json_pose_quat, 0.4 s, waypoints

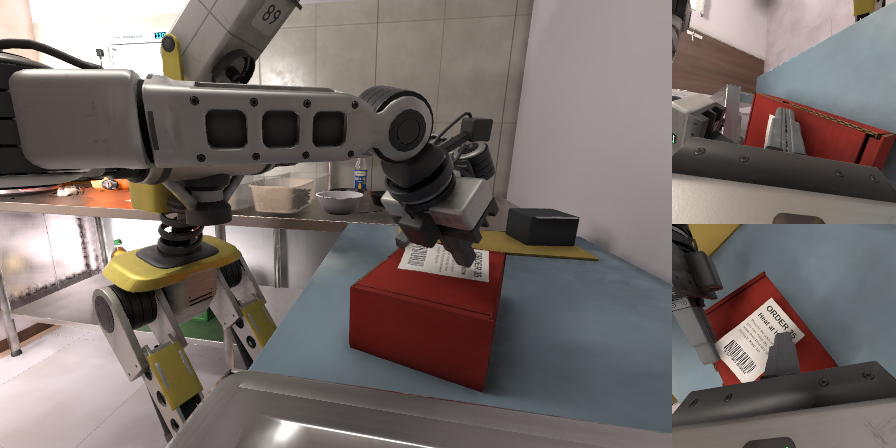R 555 -3 113, 25 63 -74, 94 -34 2, 0. L 460 40 106, -26 -81 -53, -8 56 -82, 0. Base. Camera 637 -424 249, -53 81 -24, 83 55 1
{"right": {"position": [0.555, -0.003, 0.113], "rotation": [0.198, -0.761, -0.538, -0.303], "gripper": 0.000}, "left": {"position": [0.460, 0.040, 0.106], "rotation": [0.132, -0.027, -0.874, 0.467], "gripper": 0.000}, "base": [0.000, 0.000, 0.000]}

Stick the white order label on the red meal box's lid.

{"right": {"position": [0.558, 0.019, 0.095], "rotation": [0.198, -0.762, -0.538, -0.303]}, "left": {"position": [0.460, 0.041, 0.106]}}
